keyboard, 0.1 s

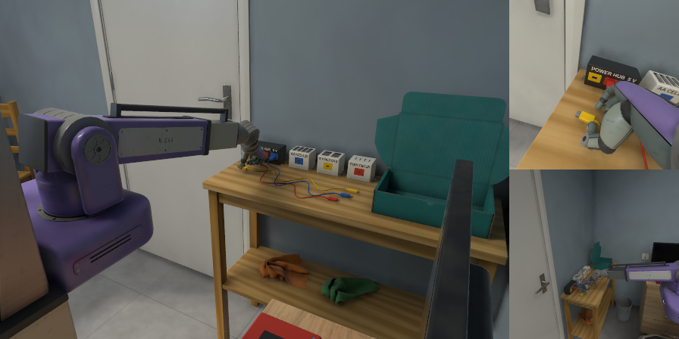R -37 515 1296, -32 91 25, 61 0 79, 11, tips 17 26 104, 17 69 105, 6 36 87, -9 32 78, -18 32 70. Base. Camera 531, 0 38 93, 100 1 0

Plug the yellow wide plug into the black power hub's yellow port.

> a1 f5 w1
